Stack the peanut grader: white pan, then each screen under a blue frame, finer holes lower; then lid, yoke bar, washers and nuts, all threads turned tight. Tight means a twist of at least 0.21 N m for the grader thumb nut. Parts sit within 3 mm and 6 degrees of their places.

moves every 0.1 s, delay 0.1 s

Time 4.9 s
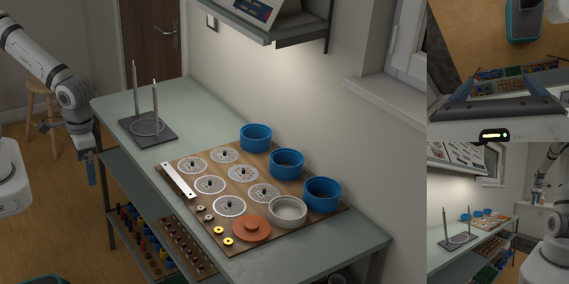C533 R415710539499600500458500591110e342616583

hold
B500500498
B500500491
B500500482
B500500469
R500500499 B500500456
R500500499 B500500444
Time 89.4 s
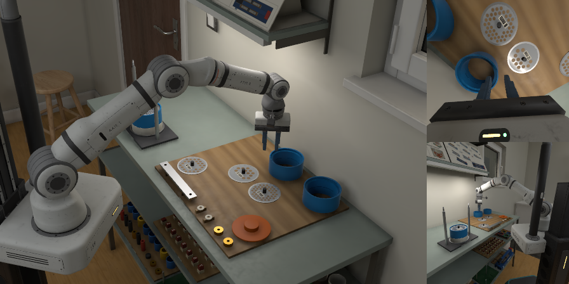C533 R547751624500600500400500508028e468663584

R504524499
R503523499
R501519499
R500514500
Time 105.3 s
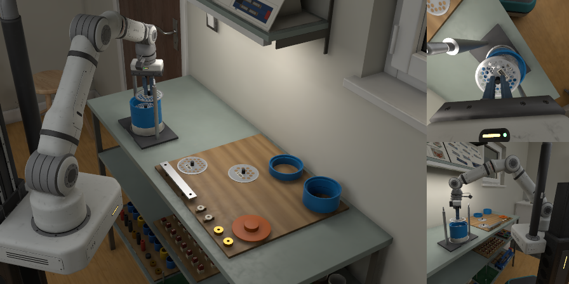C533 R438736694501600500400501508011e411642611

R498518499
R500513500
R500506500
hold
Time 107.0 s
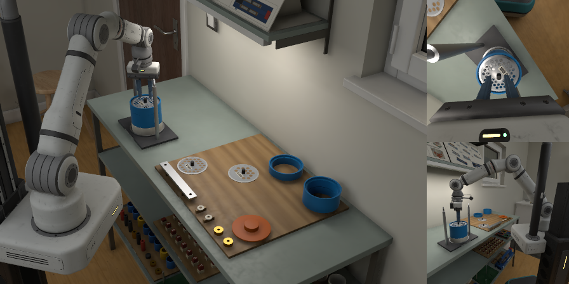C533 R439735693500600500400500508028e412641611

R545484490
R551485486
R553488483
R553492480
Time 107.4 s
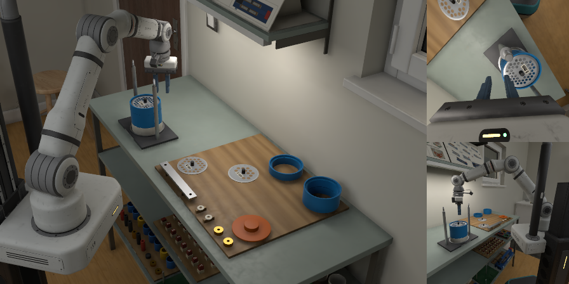C533 R459729688500600500400500508028e420641608

R552496478
R550501475
R548505471
R546509469
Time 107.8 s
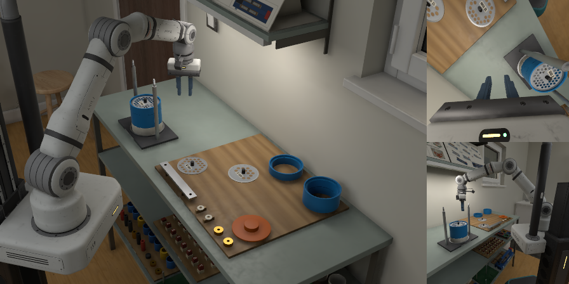C533 R476729679500600500400500508028e427642605

R544512467
R543514466
R543515465
R543515465
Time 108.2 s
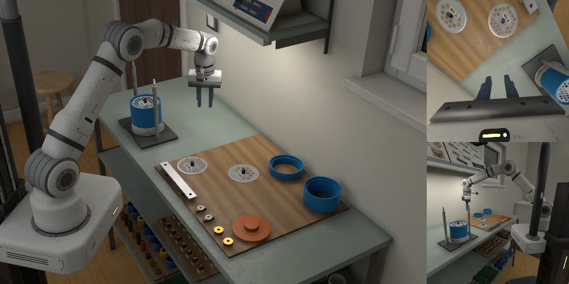C533 R494734666500600500400500508028e436643600

R543515466
R543515467
R543515466
R543516466
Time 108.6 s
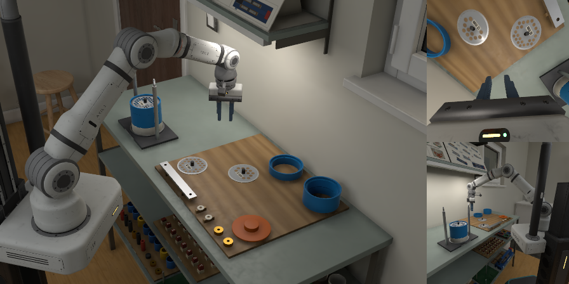C533 R512740653500600500400500508028e445646596

R543516466
R543516466
R542516466
R542517467
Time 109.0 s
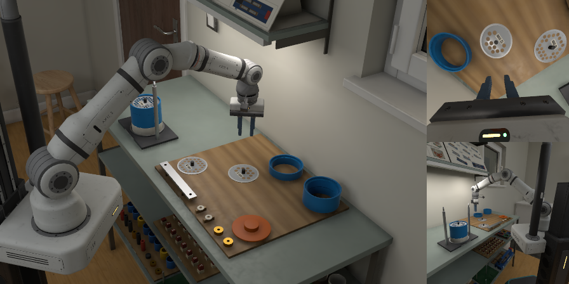C533 R529747639499600500400499508028e456653591

R541519468
R537520471
R529519477
R518514486
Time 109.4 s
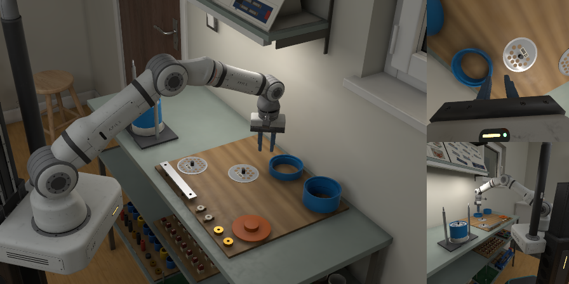C533 R545754627499600500400499508028e466662586

R508506494
hold
hold
hold
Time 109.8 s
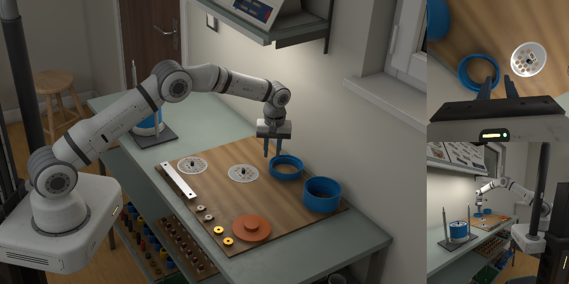C533 R548757624500600500400500508028e470666585

hold
R499509500
R499517500
R500524500500501500500
R500522500
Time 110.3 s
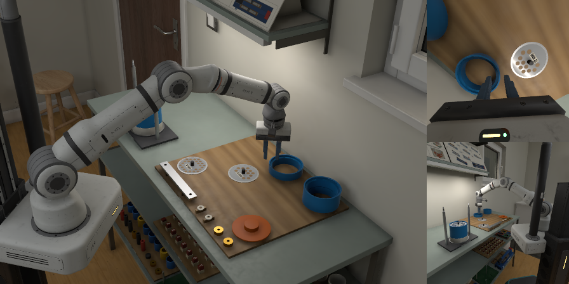C533 R548761624500600500400500508028e471668586

R499518500
R500513500
R500507500
hold
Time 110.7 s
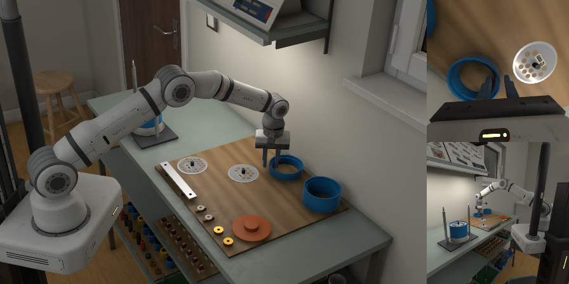C533 R548768624500600500400500509028e472671586

hold
R500499500500500500472
R500500500
hold
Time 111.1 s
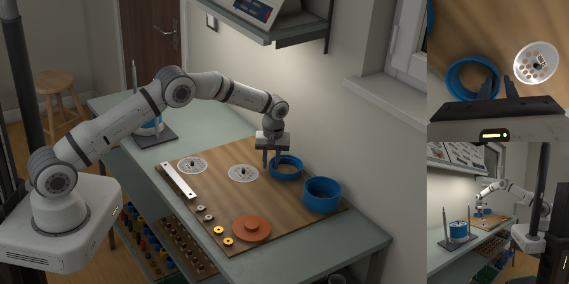C533 R548768624500600500400500509023e472671586

hold
hold
hold
R500499500
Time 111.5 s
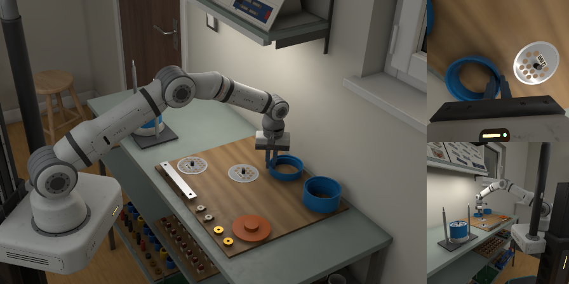C533 R548768624500600500400500508009e472671586

R500492500
R500484500
R500480500
R499483500
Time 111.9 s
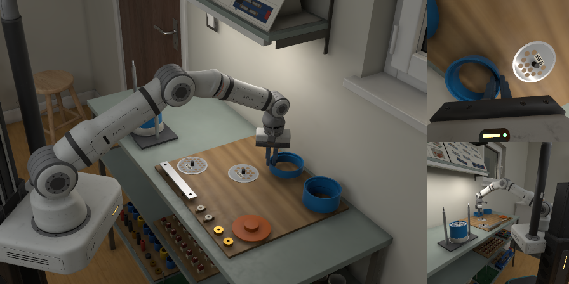C533 R548763624500600500400500509009e471669586

R500490500
R500495500
hold
hold
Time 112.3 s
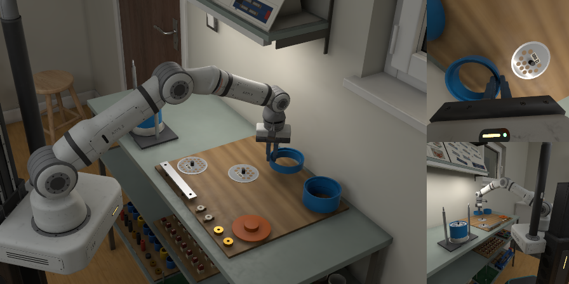C533 R548761624500600500400500509009e470668586

R489494508
R478488517
R466482527
R460482532
R457483535
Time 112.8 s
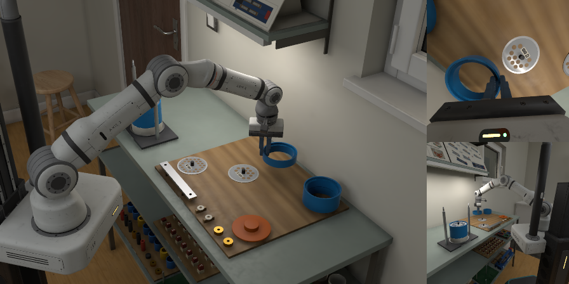C533 R538756632500600500400500509009e463659589

R455483535
R455483534
R456483534
R456484535
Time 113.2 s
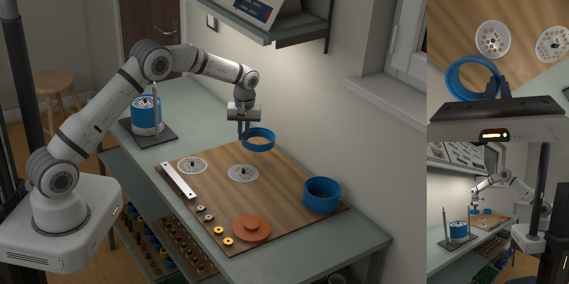C533 R520749645500600500400500509009e452651594

R456484535
R456484535
R456484535
R456485535
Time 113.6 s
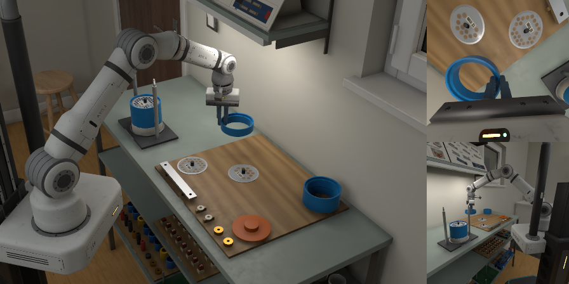C533 R503743659500600500400500509009e442646599

R456485534
R456484534
R455484534
R454484533
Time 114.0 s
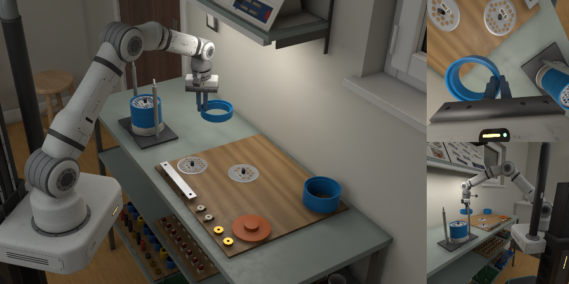C533 R487738671500600500400500509009e434644603

R453485532
R453485530
R452486529
R450487526
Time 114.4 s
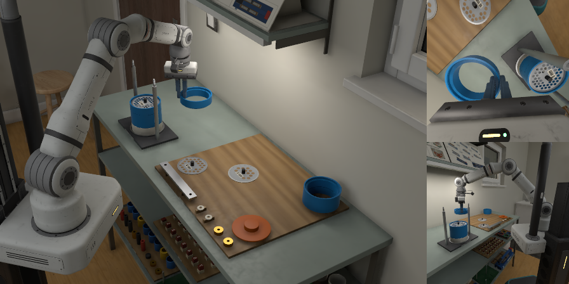C533 R469732684500600500400500509009e425643607

R448487524
R447489520
R446492515
R445497507
